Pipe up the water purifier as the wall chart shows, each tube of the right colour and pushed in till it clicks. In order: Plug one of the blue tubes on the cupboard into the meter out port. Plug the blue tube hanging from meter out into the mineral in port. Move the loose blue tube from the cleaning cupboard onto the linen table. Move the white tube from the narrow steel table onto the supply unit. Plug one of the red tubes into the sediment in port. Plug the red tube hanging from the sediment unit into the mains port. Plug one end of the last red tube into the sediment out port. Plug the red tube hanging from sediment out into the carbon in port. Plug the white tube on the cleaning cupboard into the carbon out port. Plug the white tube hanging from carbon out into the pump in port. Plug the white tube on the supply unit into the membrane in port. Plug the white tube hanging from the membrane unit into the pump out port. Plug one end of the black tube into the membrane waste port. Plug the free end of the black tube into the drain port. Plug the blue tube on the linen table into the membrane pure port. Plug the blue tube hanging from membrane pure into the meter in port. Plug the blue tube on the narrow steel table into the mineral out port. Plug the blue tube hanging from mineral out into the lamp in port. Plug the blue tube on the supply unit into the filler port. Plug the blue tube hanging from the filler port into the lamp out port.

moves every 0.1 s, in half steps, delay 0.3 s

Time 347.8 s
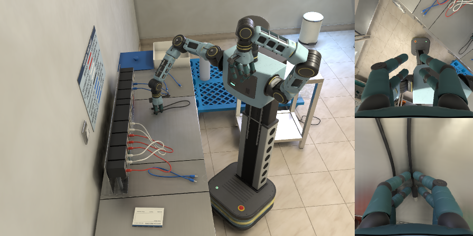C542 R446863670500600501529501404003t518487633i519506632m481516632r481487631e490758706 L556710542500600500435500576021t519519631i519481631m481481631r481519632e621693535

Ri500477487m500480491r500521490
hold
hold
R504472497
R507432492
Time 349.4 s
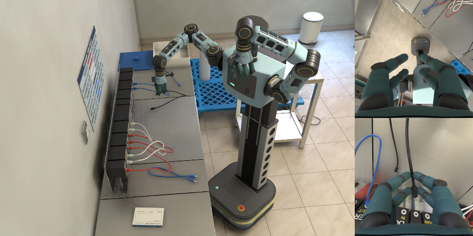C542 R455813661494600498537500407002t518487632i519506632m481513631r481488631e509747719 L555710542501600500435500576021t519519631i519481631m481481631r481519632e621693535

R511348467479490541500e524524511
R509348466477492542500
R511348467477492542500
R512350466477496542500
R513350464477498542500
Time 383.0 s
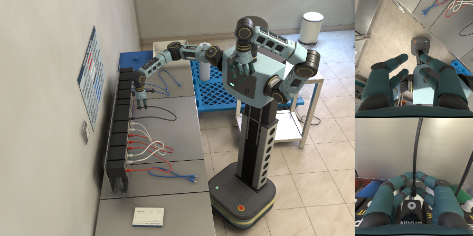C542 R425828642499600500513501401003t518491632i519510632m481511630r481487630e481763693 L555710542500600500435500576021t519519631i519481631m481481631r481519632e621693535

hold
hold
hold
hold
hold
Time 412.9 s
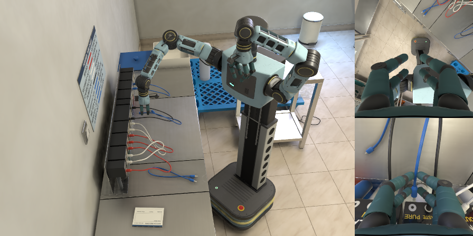C542 R430828629493600499514500401003t518494632i519513632m481514631r481489630e476737682 L555710543500600500434500575021t519519631i519481631m481481631r481519632e622693536

hold
R488496500500502496500
R473496499501504494500t500521488i500468482m500472485r500527485
R463496496500504491500t500525484i500462475m500466479r500533479
R464496494500504491500t500526483i500461474m500465478r500533478
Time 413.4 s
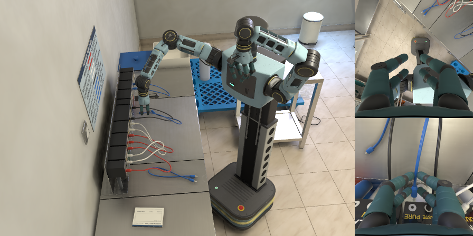C542 R430828629493600499514500401003t518494632i519513632m481514631r481489630e476737682 L555710542500600500434500575021t519519631i519481631m481481631r481519632e621693536

R471496495
R476496498e491500470
R482496499e494496474
R484496500e494496474
R482498499
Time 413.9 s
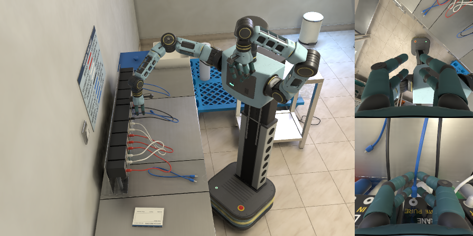C542 R422828628499600500512500401003t518494632i519513632m481513631r481489630e473739676 L555710542500600500434500575021t519519631i519481631m481481631r481519632e621693536

R479498497
R477500496
R476498498
R479500500
hold
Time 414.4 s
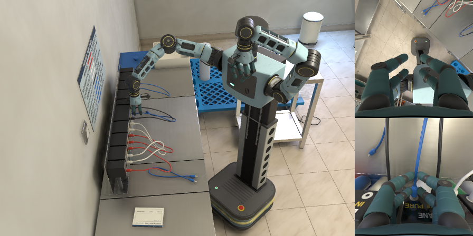C542 R418828628500600500512500401003t518494632i519513632m481513630r481489630e472738671 L556710542500600500434500575021t519519631i519481631m481481631r481519632e621693536

R493500501
R500500500
R500500500e502490501
hold
hold
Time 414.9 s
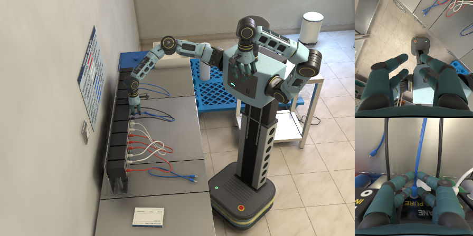C542 R417828628500600500512500401003t518494632i519513632m481513630r481489630e472739669 L557710542500600500434500575021t519519631i519481631m481481631r481519632e621693536

hold
hold
Rt500525484
Rt500517489i500471483m500475486r500524486
Rt500499496i500491494m500493496r500506496
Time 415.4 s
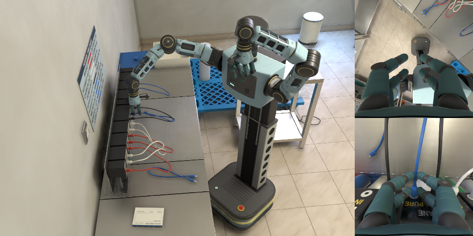C542 R417828628499600500511500401003t518494632i519513632m481513630r481489630e472738670 L556710542500600500434500575021t519519631i519481631m481481631r481519632e621693536

Rt500486499i500506499m500506500r500491500
Rt500485500i500509500m500508501r500490501
Rt500485501i500512501m500509501r500489501
Rt500494501i500507501m500506501r500494501
Rt500499500i500502500m500502500r500498500
Rt500502500
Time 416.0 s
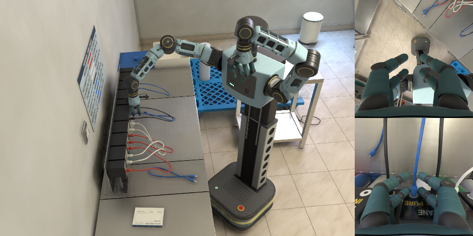C542 R417828628499600500511500401020t518481631i519517631m481518631r481482630e472738669 L555710542500600500434500575021t519519631i519481631m481481631r481519632e621693536

Rr500501500
hold
hold
R504494500
R513470501
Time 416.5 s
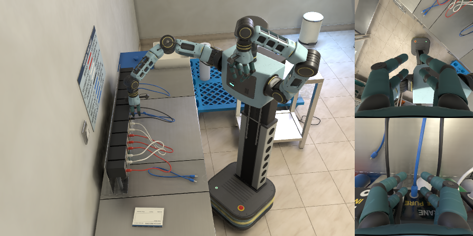C542 R417828628499600500512500401026t519479631i519521631m481521631r481479631e472738670 L555710542500600500434500575021t519519631i519481631m481481631r481519632e622693536

R527444506500502500500
R548430529500508500500
R565434556501518498500
R569456591501538498500
R562482614501558498500e558524623
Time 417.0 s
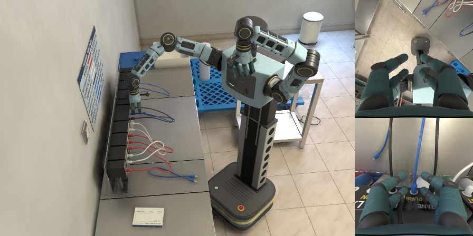C542 R419822628499600500511500401026t518479631i519521631m481521631r481479631e473736672 L555710542500600500434500575021t519519631i519481631m481481631r481519632e622693536

R554500617501568498500e560526606
R552506609502568496500e560490574
R546514603502570496500e555454542
R541522603502574496500
R523550579502574496500
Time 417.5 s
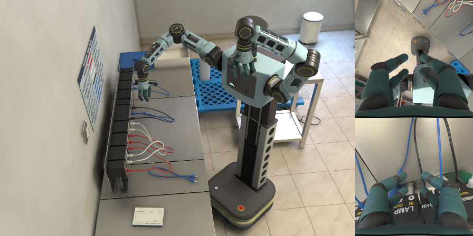C542 R432815650498600499475499403026t519479631i519521631m481521631r481479631e485736698 L555710543500600500434500575021t519519631i519481631m481481631r481519632e621693536

R494582540501568498500
R469612506501550498500
R458628488
R461622488
R468604492501504503500
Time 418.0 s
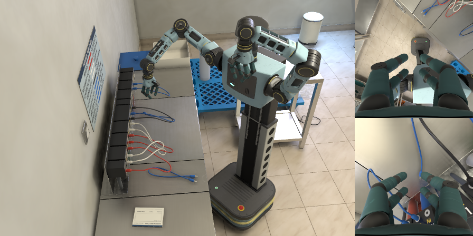C542 R436826666500600500429500430026t519479631i519521631m481521631r481479631e492731703 L556710542500600500434500575021t519519631i519481631m481481631r481519632e621693536

R482570495
R494534494
hold
R501500498
hold
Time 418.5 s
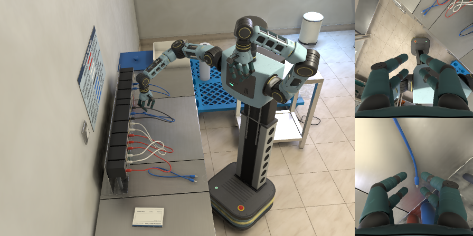C542 R428849664501600500423500436026t519479631i519521631m481521631r481479631e489766703 L555710543500600500434500575021t519519631i519481631m481481631r481519632e622693536

hold
Re496494498
Re491484495
Re488476493
hold
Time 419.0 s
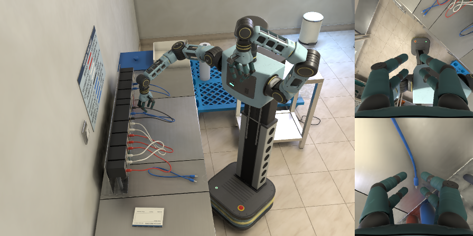C542 R428850664500600500423500436026t519479631i519521631m481521631r481479631e489768703 L555710542500600500434500575021t519519631i519481631m481481631r481519632e621693536

R503498499e489482494
Re491482495
hold
Re493488496
hold
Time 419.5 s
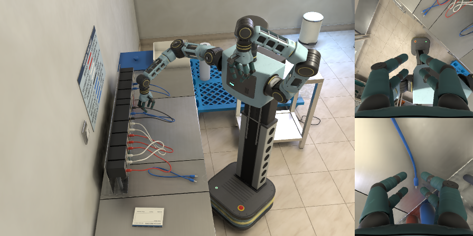C542 R428850663500600500423500436026t519479631i519521631m481521631r481479631e487764702 L555710542500600500434500575021t519519631i519481631m481481631r481519632e622693536

hold
Re496494498
hold
hold
hold
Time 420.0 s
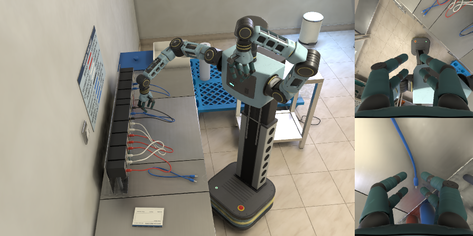C542 R428850664500600500423500436026t519479631i519521631m481521631r481479631e486761702 L555710542500600500434500575021t519519631i519481631m481481631r481519632e621693536

hold
R500516500500496500500
R496534500500492500500
R494548499500490500500
R496552500500492500500
R500554500500494500500
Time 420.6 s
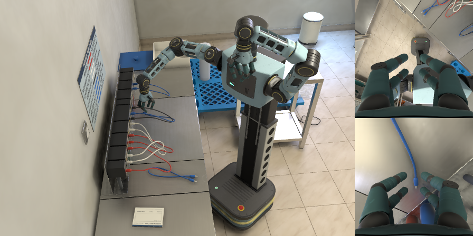C542 R428851664500600500424500435026t519479631i519521631m481521631r481479631e486761701 L555710542500600500434500575021t519519631i519481631m481481631r481519632e622693536

R502550501
R503532499
R503514499
hold
hold
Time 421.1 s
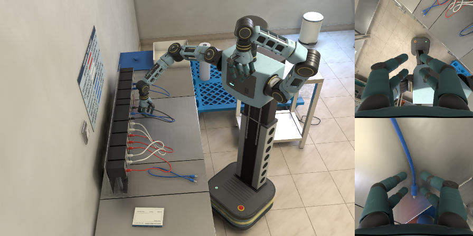C542 R427863664501600500427501431026t519479631i519521631m481521631r481479631e483768697 L555710542500600500434500575021t519519631i519481631m481481631r481519632e622693536

Ri500500501m500500501
Rt500506501i500493501m500493501r500507501
Rt500511501i500494502m500490499r500510499
Rt500511501
Rt500513499i500493501
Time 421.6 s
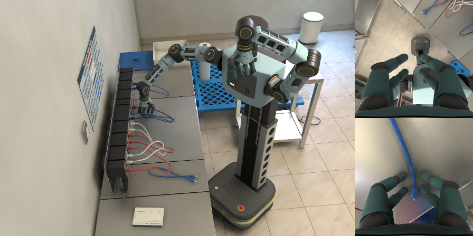C542 R427863664500600500427500431026t518479631i519521631m481521631r481479631e483769696 L556710542500600500434500575021t519519631i519481631m481481631r481519632e621693536

Rt500508499i500491500m500496499r500504499
Rt500500499i500490498m500495499r500505499
Rt500493500i500489497m500494499r500506499
hold
hold
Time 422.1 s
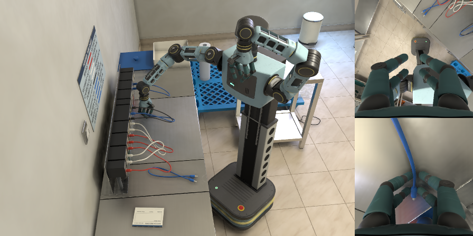C542 R426863663499600499427499431007t518494631i519517633m481514631r481486631e483769696 L556710542500600500434500575021t519519631i519481631m481481631r481519632e621693536

Rt500492500i500506500
Rt500490500i500507501r500504499
Rt500488500m500493498
hold
Rt500498501i500502500
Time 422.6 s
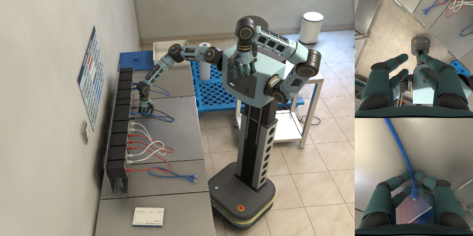C542 R427863663499600500427499431006t518487631i519509630m481515631r481488631e483769696 L556710542500600500434500575021t519519631i519481631m481481631r481519632e622693536

Rt501507501i500503500
Rt500504500i500496500m500499500r500499500
Rt500505500
Rt500506500
Ri500495500
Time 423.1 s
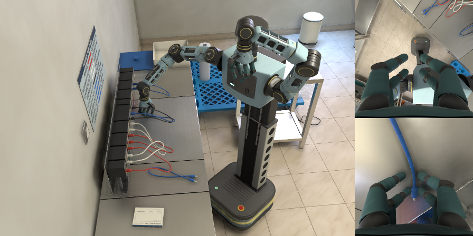C542 R427863663500600500428500431021t519478631i519515631m481515631r481488631e483769696 L556710542500600500434500575021t519519631i519481631m481481631r481519632e621693536

Rt500506500i500495500
Rt500506499
Rt500507499i500495500
Ri500495500
Rt500505500i500495500r500501500
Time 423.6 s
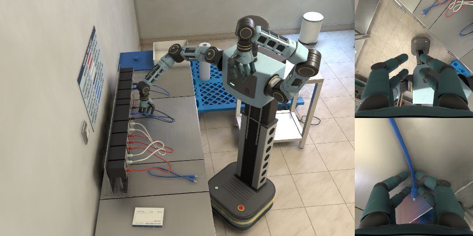C542 R427863664500600500428501431010t519482632i519509631m481515631r481486631e483769696 L556710542500600500434500575021t519519631i519481631m481481631r481519632e621693536

Rt500505500i500495500m500501500r500501500
Rt500506500i500494500
Rt500507499i500499499
Rt500505498i500494498m500495499r500505499
Rt500510495i500486493m500487495r500513495
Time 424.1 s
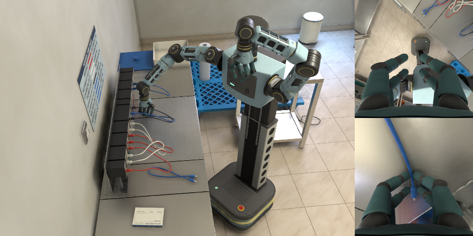C542 R427863664500600500427500431002t519487632i519506632m481514631r481485631e483769696 L556710542500600500434500575021t519519631i519481631m481481631r481519632e621693536

Rt500514493i500479489m500481492r500519492
Rt500515493i500478488m500480491r500520491
hold
hold
hold
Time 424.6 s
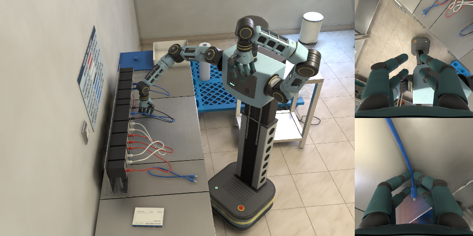C542 R427863664500600500427500431000t519488631i519505631m481513631r481487631e483769696 L556710542500600500434500575021t519519631i519481631m481481631r481519632e621693536

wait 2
R511474504502494501500
R521440512501484503500
R526400528503464504500
R532380545503444504500
R533370557503430504500e551408560
R529374564503426504500e558416553
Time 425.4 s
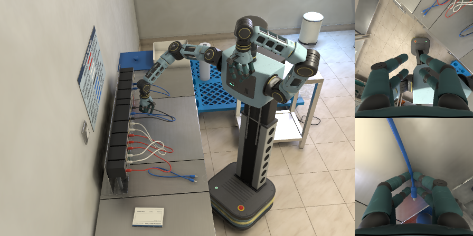C542 R428858665500600500432500427000t519489631i519505631m481512631r481487631e484765699 L555710542501600500434500575021t519519631i519481631m481481631r481519632e621693536

R510390560503424504500e553440541
R485414551501426503500
R458452531501446503500
R441486511500470500500
R454504500500488500500
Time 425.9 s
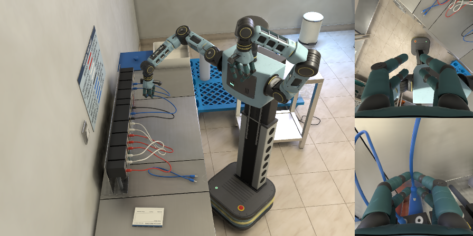C542 R433831677494600501479500402000t519489631i519505631m481512631r481487631e496746711 L556710542500600500434500575021t519519631i519481631m481481631r481519632e621693536

hold
hold
R504496500
hold
hold
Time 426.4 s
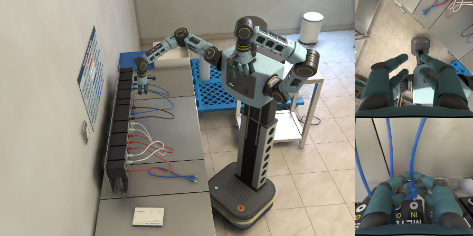C542 R424829680494600500498500400000t519489631i519505631m481512631r481487631e494749709 L555710542501600500434500575021t519519631i519481631m481481631r481519632e621693536

hold
R493500501t500517492i500475486m500477489r500523489
R487500502t500524486i500466475m500467479r500533479
R485498503500498500500t500526485i500464473m500466478r500535477
R482498504
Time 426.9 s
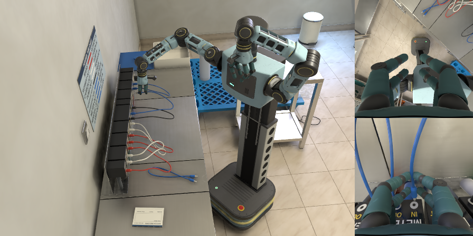C542 R424828680494600500498500400000t519489631i519505631m481512631r481487631e493749709 L555710542500600500434500575021t519519631i519481631m481481631r481519632e621693536

R481498501
R482498499
R482498499
R482498499
R480498498
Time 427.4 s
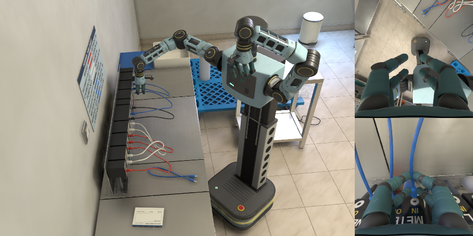C542 R419829680494600500499500400000t519489631i519504631m481512630r481487631e491751707 L555710542500600500434500575021t519519631i519481631m481481631r481519632e621693536

R480500498
R478500499
R474500497500500500500
hold
hold
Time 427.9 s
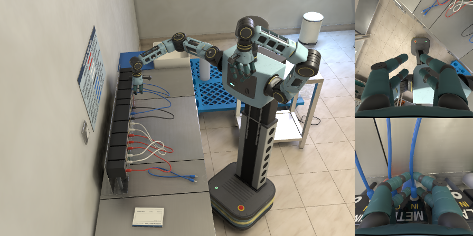C542 R416828680495600500499500400000t519489631i519504631m481512630r481487631e488754705 L556710542500600500434500575021t519519631i519481631m481481631r481519632e621693536

R491502500
R497502501
hold
R497502501
hold
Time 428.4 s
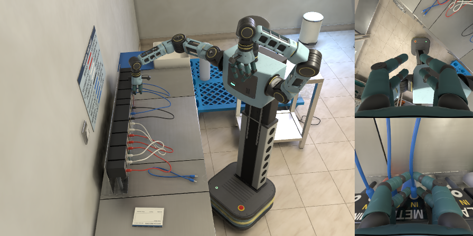C542 R415828680495600500499500400000t519489631i519504631m481512630r481487631e487756703 L557710543500600500434500575021t519519631i519481631m481481631r481519632e621693536

hold
Ri500465474
Rt500518490i500475483m500475485r500526485
Rt500504497i500496495m500492496r500509496
Rt500493500i500513500m500506500r500495500
Rt500492501i500516501m500508501r500494501
Rt500491501i500516501m500508501r500493500
Rt500496500i500509500m500505501r500496500
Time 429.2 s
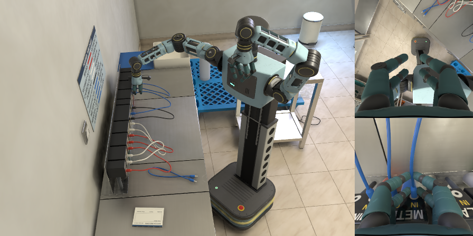C542 R415828680495600500499500400000t519489630i519505630m481512630r481487631e488755704 L556710542500600500434500575021t519519631i519481631m481481631r481519632e621693536

Ri500502500m500501500
hold
Ri500498500r500501500
hold
hold
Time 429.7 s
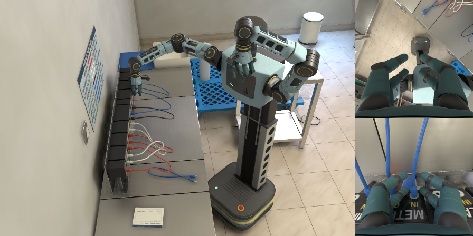C542 R414829680495600500499500400024t519480631i519521631m481520631r481480631e488755704 L555710542500600500434500575021t519519631i519481631m481481631r481519632e621693536

R503494499
R512470500
R524442502
R539428503
R548432504
